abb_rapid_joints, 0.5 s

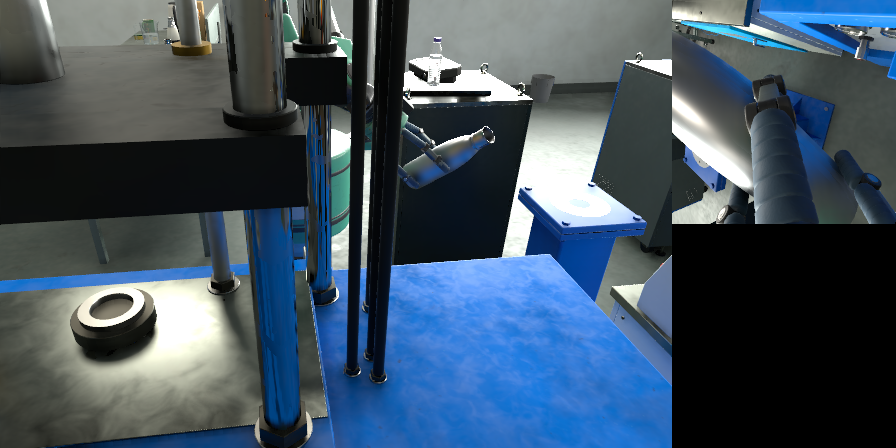R joints -18 -52 74 113 70 44 -88, 368 310 166, 13 72 -68, 81 -47 -35, 96. Torso joints 163. Camera 1440 -70 644, -86 12 -49, 13 99 0
MoveAbsJ [-17.7,-52.3,74.3,113.5,70.4,43.7,-87.7], vmax, fine, tool0;
g_MoveTo 95.7;
Set_torso [163.3];

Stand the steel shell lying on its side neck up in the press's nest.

MoveAbsJ [1.8,-55.9,68.6,120.1,49.3,59.5,-102.6], vmax, fine, tool0;
g_MoveTo 89.6;
